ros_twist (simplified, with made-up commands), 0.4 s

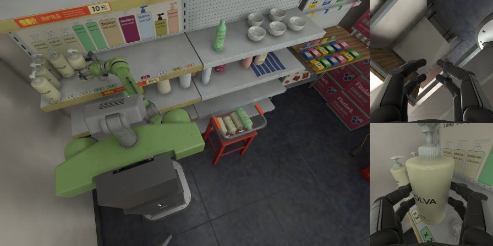R 581 172 1174, 54 80 -28, 81 -58 -8, 65, tips 18 -41 146, 18 40 146, -18 41 146, -18 -40 146. L -67 235 452, -97 14 -19, 4 -71 -71, 20, tips 18 18 146, 18 -18 147, -18 -18 147, -18 18 147. Base. Camera -269 -109 1863, 45 -16 -88, -34 -94 0

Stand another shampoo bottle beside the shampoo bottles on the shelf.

right_twist: {linear: {x: -0.025, y: 0.134, z: -0.045}, angular: {x: -0.05, y: -0.20, z: -0.53}}
right_gripper: {position: 0.050}
right_thumb: {thumb_x: 0.000, thumb_y: 0.000, thumb_z: 0.000}
right_index: {index_x: 0.000, index_y: 0.000, index_z: 0.000}
right_middle: {middle_x: 0.000, middle_y: 0.000, middle_z: 0.000}
right_ring: {ring_x: 0.000, ring_y: 0.000, ring_z: 0.000}
left_twist: {linear: {x: 0.000, y: 0.001, z: 0.000}, angular: {x: 0.00, y: 0.00, z: 0.00}}
left_gripper: {position: 0.019}
left_thumb: {thumb_x: 0.000, thumb_y: 0.000, thumb_z: 0.000}
left_index: {index_x: 0.000, index_y: 0.000, index_z: 0.000}
left_middle: {middle_x: 0.000, middle_y: 0.000, middle_z: 0.000}
left_ring: {ring_x: 0.000, ring_y: 0.000, ring_z: 0.000}
cmd_vel: {linear: {x: 0.000, y: 0.000}, angular: {z: 0.000}}
